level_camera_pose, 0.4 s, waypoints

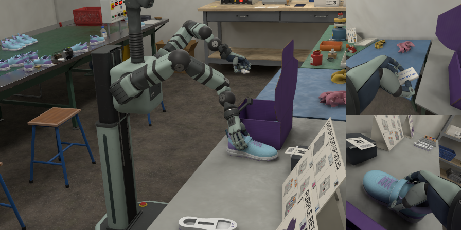R 251 789 1801, 51 85 -13, -37 7 -93, 61, tips 12 0 105, 18 72 105, 4 74 105, -11 74 102. L 313 632 2303, 26 81 -53, -90 0 -43, 18, tips 13 -16 90, 14 -58 91, 5 -37 56, -8 -35 50. Base. Camera 843, -2 34 94, 100 6 0
R563697700551585487463507407061t500500500i500500500m500500500r500500500 L578658826526581447410500457018t500500500i500500500m500500500r500500500 B500500500

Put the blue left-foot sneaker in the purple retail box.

R563695700551585487463507407046t501532498i500483498m500491499r500495500 L578658826526581447410500457017t500500499i500502499
